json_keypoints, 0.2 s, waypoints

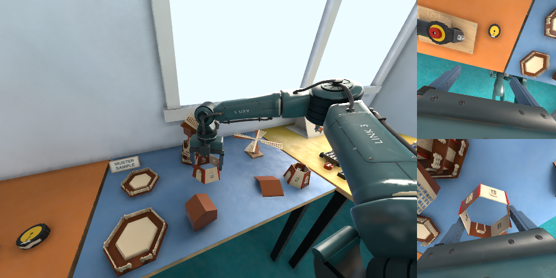R 496 -187 96, 0 0 -100, -53 -85 0, 93. L 384 358 261, 0 0 -100, 1 -100 0, 110. Base. Camera 113 -35 450, 80 -33 -50, -38 -92 0
{"right": {"points": [495.5, -186.6, 216.0, 525.5, -139.3, 95.9, 465.9, -234.9, 96.2]}, "left": {"points": [384.1, 358.5, 381.3, 384.8, 293.1, 261.6, 383.7, 423.1, 261.1]}, "base": [0.0, 0.0, 0.000]}

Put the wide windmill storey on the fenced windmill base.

{"right": {"points": [488.4, -167.4, 258.0, 511.1, -122.3, 137.8, 464.2, -212.8, 138.2]}, "left": {"points": [384.0, 358.5, 381.1, 384.7, 293.1, 261.3, 383.6, 423.1, 260.9]}}
